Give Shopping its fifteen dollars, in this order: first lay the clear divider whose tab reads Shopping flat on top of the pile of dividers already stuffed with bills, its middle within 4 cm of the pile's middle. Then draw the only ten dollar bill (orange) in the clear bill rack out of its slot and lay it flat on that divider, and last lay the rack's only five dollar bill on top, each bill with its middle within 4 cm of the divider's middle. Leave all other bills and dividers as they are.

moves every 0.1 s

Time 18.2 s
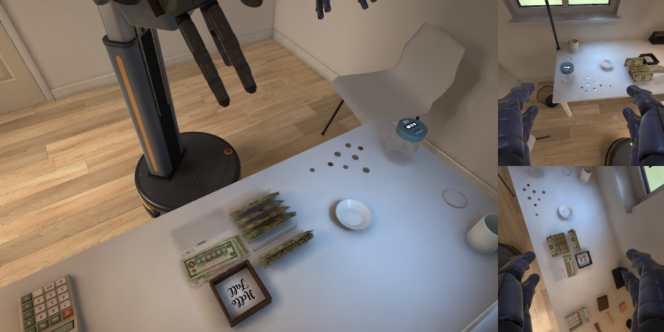C549 R489573369539590480524469408151t522413676i522587676m478587676r478413676e367547410 L578603517532566432409501459151t522588676i522412676m478412676r478588676e503630624

R500479500e500478500 L500479500e500479501
R500479500e500479500 L500479500e500480500
R500480500e500479500 L500480500e500480500
R500481500e499480500 L500481500e499480501
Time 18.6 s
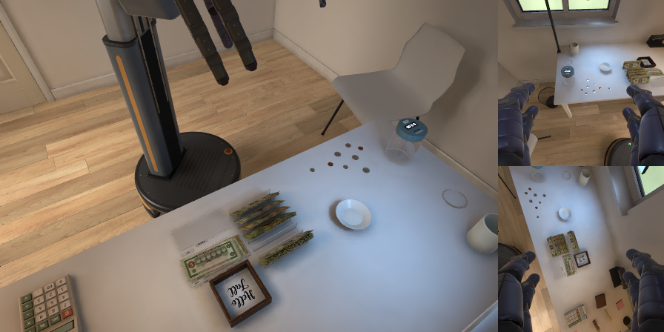C549 R489564368539590480524469408151t522413676i522587676m478587676r478413676e367538410 L578594517532566432409501459151t522588676i522412676m478412676r478588676e503621623

R500479501e500479500 L499480501e499480500
R500478501e500479500 L499478501e500479500
R500480500e500479500 L500479500e500479500
R500480500e499479500 L500480500e500479500
